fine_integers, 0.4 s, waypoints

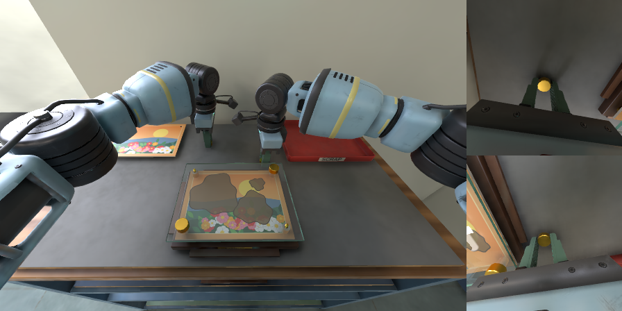R 583 -96 29, 1 -1 -100, 100 1 1, 25. L 673 85 28, 0 2 -100, -100 0 0, 25. Base. Head 0 44. Camera 220 0 396, 72 0 -69, 0 -100 0
58334,-9594,2942,22013,22209,-74,2468,67342,8543,2840,-22068,22147,176,2488,0,0,0,-12,7682

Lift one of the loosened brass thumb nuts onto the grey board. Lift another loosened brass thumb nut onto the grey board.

58333,-9591,2842,21999,22231,-83,3968,67348,8548,2685,-22081,22150,212,4265,-56,19,1,-35,7684
